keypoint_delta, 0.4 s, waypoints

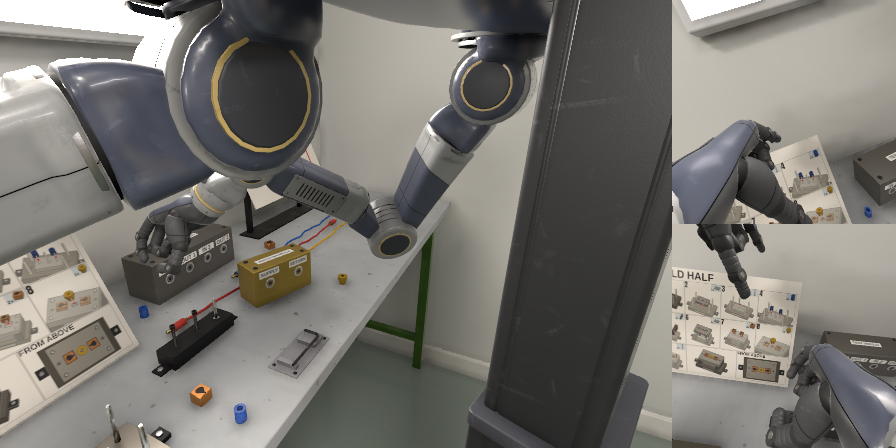R -288 275 518, -32 86 -40, -78 -1 63, 26, tips 16 19 106, 17 75 108, 6 44 74, -10 40 66, -21 39 60. L -447 152 520, -9 87 49, 85 32 -42, 72, tips 15 12 123, 15 -106 124, 6 -44 75, -10 -40 66, -22 -39 60. Base. Camera 1324, 0 36 93, 100 0 0

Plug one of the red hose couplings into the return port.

R445564505563520531545525519t500500500i500500500m500500500r500500500l501500500 L500500500497498503504501499t500500500i500500500m500501501r500500500l500500500 B500500500
